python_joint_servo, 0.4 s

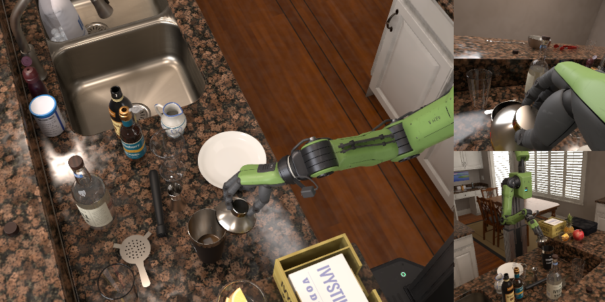R joints 7 19 116 -68 53, 567 -266 1158, 46 19 -87, 74 -62 25, 33, tips 15 23 124, 24 70 125, 5 71 125, -10 43 56. Torso joints 945. Camera 788 259 2318, -18 -50 -85, -93 36 -1
arm.servo_j([0.118, 0.337, 2.020, -1.185, 0.930])
arm.gripper.move(0.033)
arm.move_thumb(0.015, 0.023, 0.124)
arm.move_index(0.024, 0.070, 0.125)
arm.move_middle(0.005, 0.071, 0.125)
arm.move_ring(-0.010, 0.043, 0.056)
torso.move(0.945)

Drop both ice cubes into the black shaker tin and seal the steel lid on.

arm.servo_j([0.257, 0.300, 1.818, -1.112, 0.873])
arm.gripper.move(0.018)
arm.move_thumb(0.018, 0.056, 0.113)
arm.move_index(0.022, 0.054, 0.121)
arm.move_middle(0.005, 0.054, 0.119)
